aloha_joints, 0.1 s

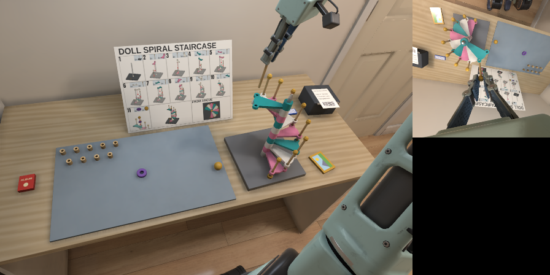R joints 78 34 62 79 -23 74 -35, 490 -310 396, 20 6 -98, -27 96 0, 13. Torso joints 365. Base. Camera 62 152 770, 52 -37 -77, -47 -88 10
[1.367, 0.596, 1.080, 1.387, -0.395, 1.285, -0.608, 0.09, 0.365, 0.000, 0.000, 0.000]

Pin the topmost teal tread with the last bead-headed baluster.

[1.367, 0.596, 1.076, 1.401, -0.399, 1.270, -0.604, 0.06, 0.365, 0.000, 0.000, 0.000]
